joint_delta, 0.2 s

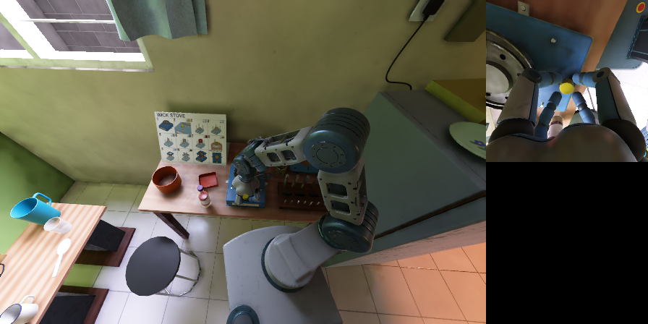R joints 75 -118 23 120 0 36 -93, 349 71 78, 0 1 -100, -72 70 0, 36, tips 0 -27 158, 27 0 158, 0 28 157, -28 0 158. Torso joints 486. Base. Head -11 52. Camera 13 149 774, 60 -12 -79, -19 -98 0

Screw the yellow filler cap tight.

R496500502498504505502491t500506500i495500500m500495500r506500500 B500500500 E501500
